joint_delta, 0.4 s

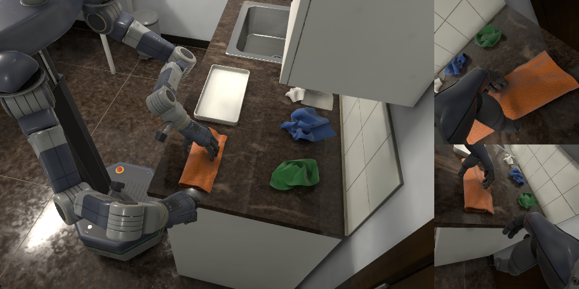R joints 46 48 -19 80 61 -108 -57, 506 -332 1003, 4 8 -100, 57 82 9, 49, tips 15 15 124, 24 79 125, 7 79 125, -10 40 66, -22 39 60. L joints 1 59 -74 88 21 -94 75, 487 -72 934, 0 0 -100, -100 -1 0, 78, tips 15 -1 125, 21 -94 126, 4 -93 125, -12 -92 122, -27 -93 108. Torso joints 604. Base. Camera 658 -655 1761, -11 61 -79, 97 23 3

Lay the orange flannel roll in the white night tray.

R500500500500500500500501t500500500i500500500m500500500r500500500l500500500 L499499499498499502500499t500499500i500501499m500499500r500498500l500499499 B500500500
